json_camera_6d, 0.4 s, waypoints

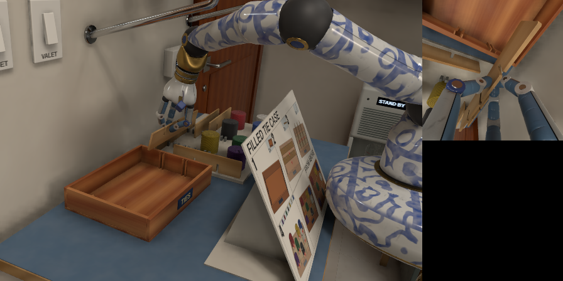R -114 -38 1088, -32 80 50, -84 -49 24, 0, tips 0 -9 143, 5 5 146, -4 5 146. Base. Camera 1337, 10 -92 -39
{"arm": {"position": [-0.114, -0.038, 1.088], "rotation": [-0.436, 0.346, -0.831, -0.841, -0.485, 0.239], "gripper": 0.000, "thumb": [0.000, -0.009, 0.143], "index": [0.005, 0.005, 0.146], "middle": [-0.004, 0.005, 0.146]}, "base": [0.000, 0.000, 0.000]}

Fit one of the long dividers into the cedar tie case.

{"arm": {"position": [-0.084, 0.013, 0.978], "rotation": [-0.442, 0.345, -0.828, -0.840, -0.484, 0.247], "gripper": 0.040, "thumb": [0.000, 0.016, 0.126], "index": [-0.029, -0.017, 0.109], "middle": [0.030, -0.018, 0.108]}, "base": [0.000, 0.000, 0.000]}
